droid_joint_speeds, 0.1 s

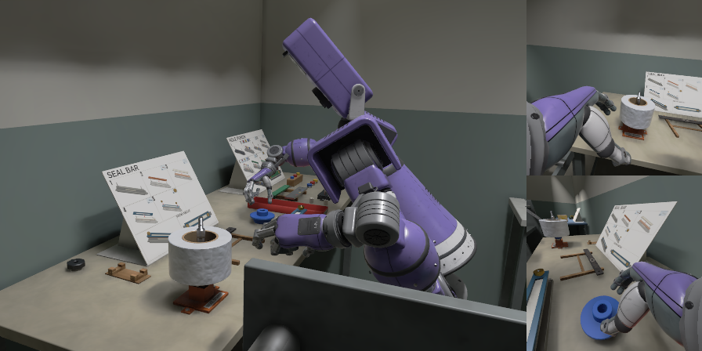R joints 55 78 -35 86 132 -66 -42, 435 -351 78, -26 45 -85, 78 61 8, 60, tips 15 9 124, 24 84 125, 6 84 126, -10 41 66. L joints -5 21 94 129 112 -96 8, 199 403 214, 37 -59 -72, -93 -28 -24, 81, tips 15 1 124, 24 -95 126, 6 -95 125, -10 -40 66. Torso joints 385. Base. Camera 58 1175 533, 23 -95 -22, -97 -24 2

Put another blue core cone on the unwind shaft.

[-0.02, 0.00, 0.00, 0.02, 0.00, 0.03, -0.01, 0.37, 0.000, 0.000, 0.000, 0.000, 0.000, 0.000, 0.000, 0.000, 0.000, 0.000, 0.000, 0.000, 0.00, 0.00, 0.00, 0.00, 0.00, 0.00, 0.00, 0.16, 0.000, 0.000, 0.000, 0.000, 0.000, 0.000, 0.000, 0.000, 0.000, 0.000, 0.000, 0.000, 0.000, 0.000, 0.000, 0.00]
